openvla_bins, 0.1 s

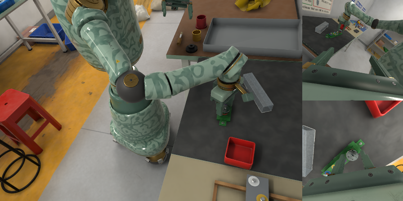R 265 26 771, 17 65 74, -74 58 -34, 46. L 121 -390 969, 2 90 -43, -99 -5 -14, 110. Base. Camera 682, -18 -65 -74

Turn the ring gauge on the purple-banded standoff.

128 128 127 127 123 123 57 128 128 128 128 128 128 255 128 128 128
